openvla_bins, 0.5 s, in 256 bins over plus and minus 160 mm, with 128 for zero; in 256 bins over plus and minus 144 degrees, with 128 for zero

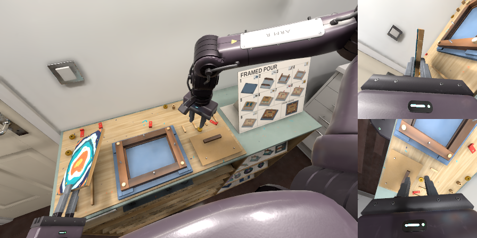R 71 11 588, -1 62 78, -80 -48 37, 36. L -325 216 456, -8 -78 63, 53 50 69, 13. Base. Camera 636, 0 -62 -78

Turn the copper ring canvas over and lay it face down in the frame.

128 128 127 128 127 127 83 150 102 139 125 165 118 0 128 128 128
